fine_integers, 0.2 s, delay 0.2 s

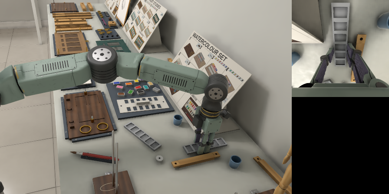R 897 -171 21, 0 0 -100, 0 -100 0, 37. Base. Camera 460 -692 667, 30 76 -58, 94 -32 7
89659,-17113,2147,-31395,-8,22,3749,0,0,0

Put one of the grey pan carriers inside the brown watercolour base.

89657,-17107,5600,-31389,-556,35,2981,-22,9,0
